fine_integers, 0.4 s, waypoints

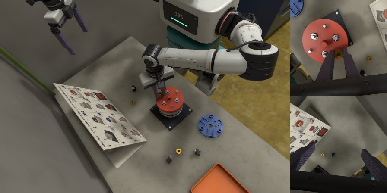R 541 -225 362, 0 0 -100, -82 -58 0, 128. L 416 135 155, 0 0 -100, 94 -34 0, 23. Base. Camera 654 481 866, -22 -47 -86, -74 65 -16
54099,-22530,36206,-27881,14463,33,12800,41629,13466,15540,-25753,-17993,-56,2319,0,0,0

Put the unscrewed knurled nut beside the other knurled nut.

54068,-22548,36217,-27877,14462,33,12800,41631,13465,15540,-20742,-23575,-52,48,3,-1,-1
